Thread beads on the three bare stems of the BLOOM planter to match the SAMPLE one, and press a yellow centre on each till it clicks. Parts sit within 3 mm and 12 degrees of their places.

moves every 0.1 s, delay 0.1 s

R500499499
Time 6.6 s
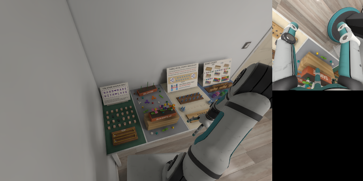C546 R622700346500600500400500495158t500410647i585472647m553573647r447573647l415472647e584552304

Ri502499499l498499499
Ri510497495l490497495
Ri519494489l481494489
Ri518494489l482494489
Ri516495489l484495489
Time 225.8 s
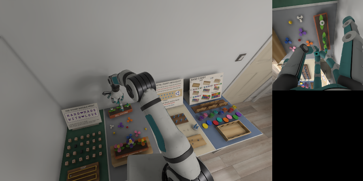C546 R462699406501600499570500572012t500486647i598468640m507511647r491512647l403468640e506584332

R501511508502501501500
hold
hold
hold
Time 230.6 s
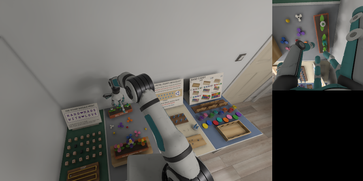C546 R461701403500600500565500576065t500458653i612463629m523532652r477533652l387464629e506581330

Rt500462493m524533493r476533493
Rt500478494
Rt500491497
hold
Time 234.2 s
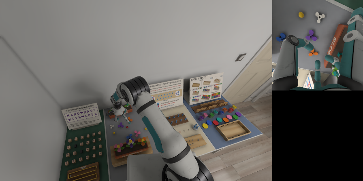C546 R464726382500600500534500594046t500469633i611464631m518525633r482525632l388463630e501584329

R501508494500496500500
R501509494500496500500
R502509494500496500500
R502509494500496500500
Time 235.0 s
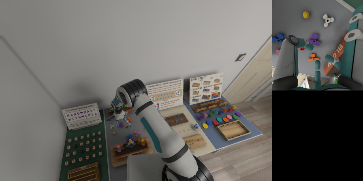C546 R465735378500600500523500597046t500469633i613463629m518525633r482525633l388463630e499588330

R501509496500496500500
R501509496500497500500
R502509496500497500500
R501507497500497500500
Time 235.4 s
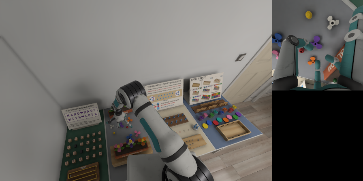C546 R465740376500600500517500599046t500469633i613463629m518525633r482525633l388463630e498591331

R501505499500498500500
R501505499500498500500
R501505499
R501504499500498501500
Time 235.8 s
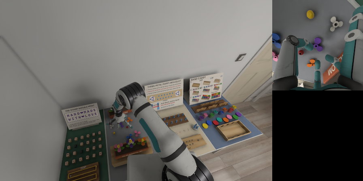C546 R465743376501600499513500599046t500469633i613463629m518525633r482525633l388463630e497595331

R501504499
R501505498500498500500
R501504498
R501502499501499500500
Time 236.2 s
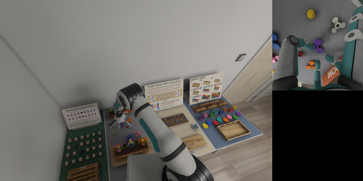C546 R465746375500600499510501599046t500469633i613463629m518525633r482525633l388463630e497596332

hold
hold
hold
hold
R501502499500498500500
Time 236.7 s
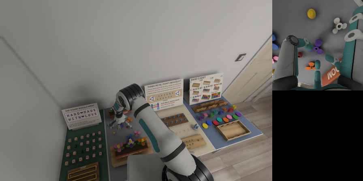C546 R465746376500600500510500600046t500469633i613463629m518525633r482525633l388463630e497597332

R501505499500497500500
R500509499
R500512499
R501512499
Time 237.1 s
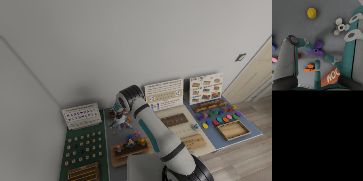C546 R465751375500600500507500600046t500469633i613463629m518525633r482525633l388463630e496600333

R501507500
R502503499
hold
R501499499
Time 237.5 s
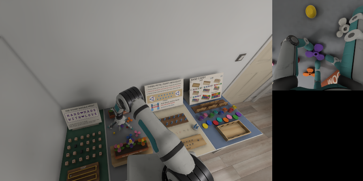C546 R465753376500600500507500600046t500469633i613463629m518525633r482525633l388463630e496602333

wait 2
Rt500502500m498497500r502497500
Rt500506500m496494500r504494500
Rt500509500m494492500r506492500
Rt500506500m497496500r503496500
Rt500506500m500500499r500500499
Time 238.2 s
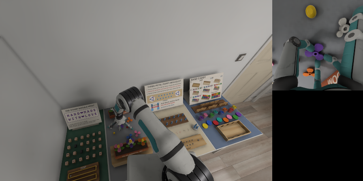C546 R465753376500600500507500600035t500474633i613463629m515521633r485520633l388463630e496602333

Rt500502498i499500500m499498498r502498498
Rt500503497i497501503m497496497r503496497l502501502
Ri495502504m497496498r503496498l504501504
Ri496501504l505502505
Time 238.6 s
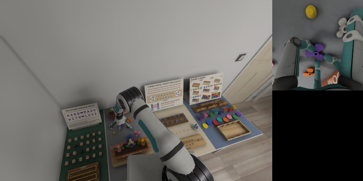C546 R465753376500600500507500600034t500475632i609464633m516521633r485520633l390464632e496602333

Ri496501503r502498499l505502504
R501492499500501500500t500502499i494502505
R501480499500503500500
R500466502500507500500
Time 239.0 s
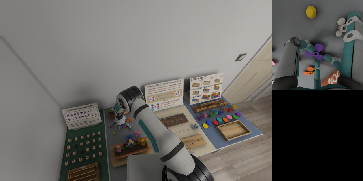C546 R465749375500600500509500600034t500475632i604466637m515521633r485520633l398467638e497599332

R500454506500513500500l498499498
R500448511500517500500
R500448516500518500500
R499451523500518500500
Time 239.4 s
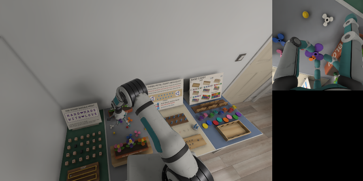C546 R465728381500600500532500595033t500475632i602467638m515521633r485519633l400468640e501584329

R499454529500517500500
R499458534499517500500
R498463539499518500500
R498474536500516500500
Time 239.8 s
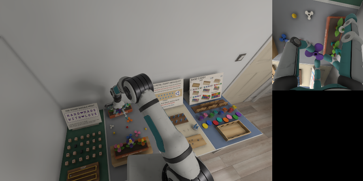C546 R464711393500600500553501585034t500475632i602467638m515521633r485519633l400468640e504580329

R499490528501512500500
R500500517501508500500
R501501506
R501499500500501500500
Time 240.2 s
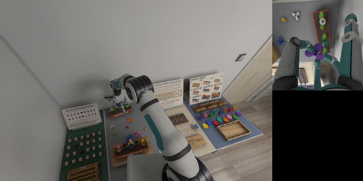C546 R463708404500600500567500575034t500475633i602467638m515520633r485520633l400468640e506585332

R501498499
hold
hold
hold
R500501510
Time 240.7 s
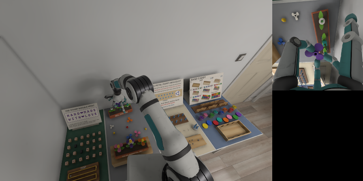C546 R463707404500600500567500574034t500475633i602467638m515520633r485520633l400468640e506585333

R498502521
R499502520
R499501513
R500502505
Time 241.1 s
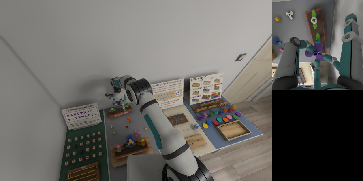C547 R462709412500600499567500575034t500475633i602467638m515520633r485520633l400468640e506593336

R501505500
R501507499
R501507499
R501504499
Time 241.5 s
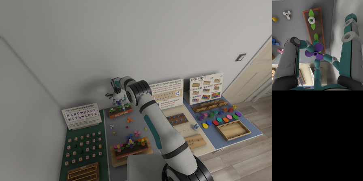C546 R462712413500600500567500575034t500475633i602467638m515520633r485520633l400468640e505596337

hold
hold
R501503499
R501507499
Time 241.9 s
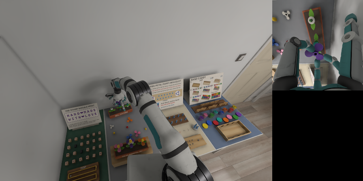C546 R462713413500600500567500575034t500475633i602467638m515520633r485520633l400468640e505596337

R501509499
R501509499
R501509499
R501508499
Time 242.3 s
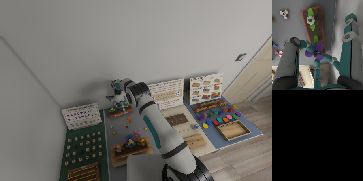C546 R462718413500600500567500575034t500475633i602467638m515520633r485520633l400468640e505600338

R501504499
R501501499
hold
hold
R501499499m497498499l496499497
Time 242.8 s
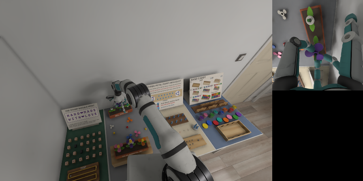C546 R462719413500600500567500575034t500475633i602467638m515520633r485520633l400468640e505601338

Rt500501500m499499500r501499500l499500499
Rt500499500m501500500r500501500l499500500
Rm501500500
R501498499t500499499m501501499r499501499l498499499
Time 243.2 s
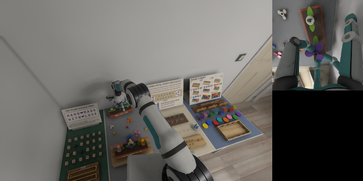C546 R462719413500600500567500575036t500474633i602467638m516521633r484520633l401468641e505601338

Rt500499500
Rt500496500m502503500r498503500
Rt500494500i503499497m502504500r497505500l496499497
Rt500494500i507498495r498504500l494498496
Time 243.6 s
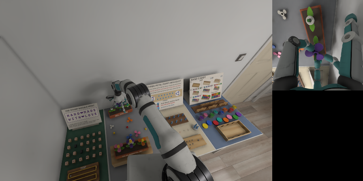C546 R462719413500600500567500575043t500470633i603467638m518523633r482523633l401468641e505601338

Rt500498500i508497493l489496491
Ri507498494l492497493
Rl494498495
R501498499i503499497l495498495
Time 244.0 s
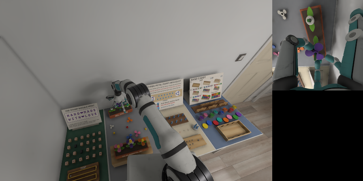C546 R462719413500600500567500575047t500468633i611464631m519525633r481525633l391464633e505601338

R501497499l496499496
R501495499501499500500
R501487498501498500500l496499496
R501478498500496500500l496499496
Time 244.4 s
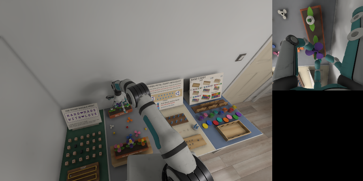C546 R462717412500600500566500575047t500468633i612463629m519525633r481525633l391465633e505598337

R503469498500491500500
R506468495500486500500
R513482487500484500500
R520502479500483500500
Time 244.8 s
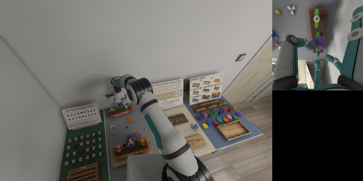C546 R464706411500600501553499585047t500468633i613463629m519525633r481525633l391465632e506590335

R522516478499483500500
R520523480499483500500
R518527482500483500500
R517528482500483500500
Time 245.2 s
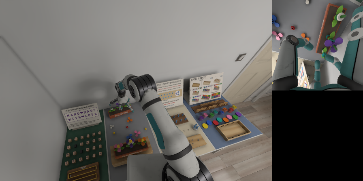C546 R473716401500600500526500597047t500468633i613463629m519525633r481525633l391465633e509584334

R517529483500483500500
R516530484500484500500
R515531485500484500500
R514531486500483500500
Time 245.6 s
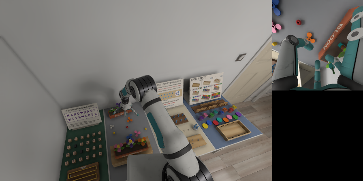C546 R480730395500600500500500600047t500468633i613463629m519525633r481525633l391465633e510588336

R513532487500483500500
R511532489501484500500
R507527492501487500500
R503519496500491500500
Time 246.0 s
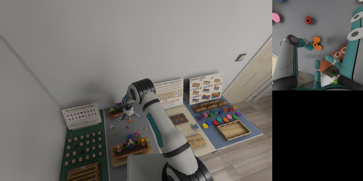C546 R484744390500600500476500597047t500468633i613463629m519525633r481525633l391465633e509596339

R501509499500495500500
R501502500
hold
hold
hold
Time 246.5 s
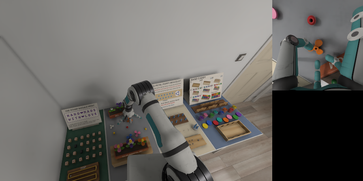C546 R484746390500600500472500596047t500468633i613463629m519525633r481525633l391465633e509598340

R501502498500497501500
R501505498500495501500
R501510499500496500500
R501512499
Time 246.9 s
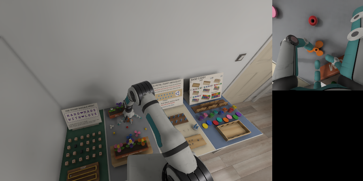C546 R484749390500600500467500594047t500468633i613463629m519525633r481525633l391465633e509600340

R501511499
R501507499
R501503499
hold
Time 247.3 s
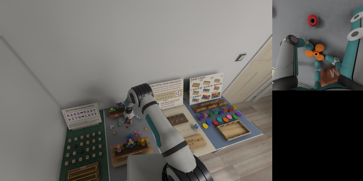C546 R485753390500600500467500594047t500468633i613463629m519525633r481525633l391465633e509604341

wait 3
Rt500503500m498497500r502497500
Rt500506500m496494500r504495500
Rt500509500m494492500r506492500
Rt500508500m497496500r503496500
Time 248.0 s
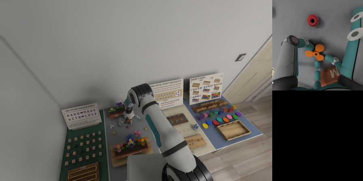C546 R484753390500600500467500594042t500471633i613463629m517523633r483523633l391465633e509604341

Rm500501500r501500500
Rt500502499m498499499r502499499l497499497
Rt500503498i497501503m497497498r503497498l499500499
R500500500i495502504l501500501
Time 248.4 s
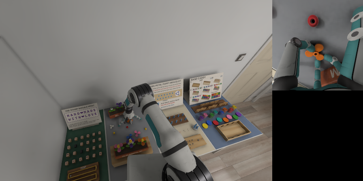C546 R484753390500600500467500594035t500476633i613463629m516521633r484521633l391465633e509604341

Rt500503498i494502505l502501502
Ri494502505l502501502
R501494499500501500500
R501483500500503500500i495502504l503501502
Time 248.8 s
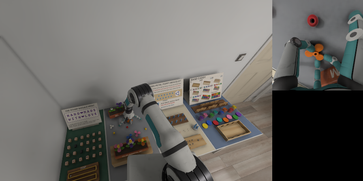C546 R484753390500600500467500594034t500476633i607465634m515521633r484521633l393465634e509603341

R501469501500507500500i494502504
R501458503500513501500i494502504l501500501
R502454506500516501500i495501503l504501503
R503453510500517500500
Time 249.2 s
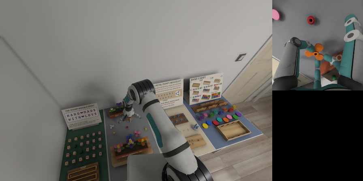C546 R485738391499600500481500598034t500476633i600468639m515521633r484521633l395466636e511590338

R503454514500518499500l502500501
R503455516500518500500
R504457519500518500500l501500500
R505459523499517500500l502501501
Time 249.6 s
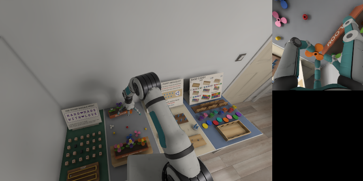C546 R486718398500600501509499600034t500476633i598468640m515521633r485521633l398467638e515579334

R505464528499517500500l503501502
R506471534500518500500
R506491533500517500500
R505517526500517500500
